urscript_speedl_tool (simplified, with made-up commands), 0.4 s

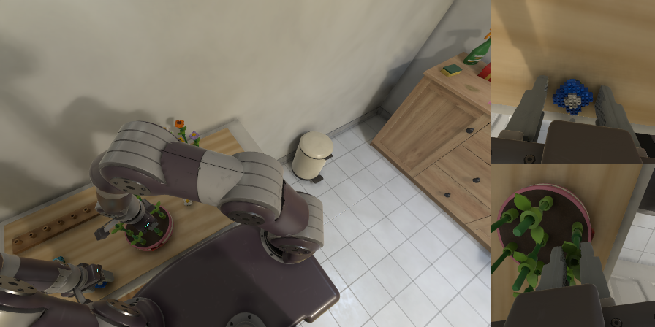R -309 707 209, -1 100 6, 79 5 -60, 18. L -490 846 47, 0 100 0, 86 0 50, 53. Base. Camera 877, 0 85 52, 100 0 0

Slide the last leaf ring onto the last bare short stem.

right: speedl(in_tool([-0.003, 0.003, 0.058, 0.00, 0.00, 0.00]), a=5)
right: rq_move(254)
left: speedl(in_tool([0.000, 0.000, 0.000, 0.00, 0.00, 0.00]), a=5)
left: rq_move(112)
set_base([0.000, 0.000, 0.000])
